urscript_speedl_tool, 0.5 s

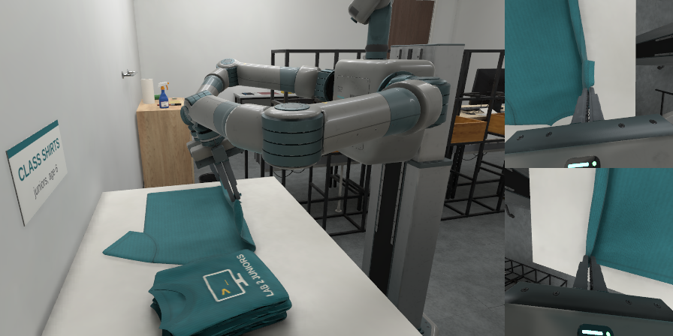R -125 438 1197, 32 94 9, -91 33 -23, 5. L -51 370 859, 29 95 8, 92 -30 24, 3. Base. Camera 489, 0 32 95, 100 0 0

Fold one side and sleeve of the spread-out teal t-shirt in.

speedl(in_tool([0.001, -0.003, -0.002, 0.00, 0.00, 0.00]), a=5) # right
rq_move(241) # right
speedl(in_tool([0.000, 0.000, 0.000, 0.00, 0.00, 0.00]), a=5) # left
rq_move(253) # left
set_base([0.000, 0.000, 0.000])
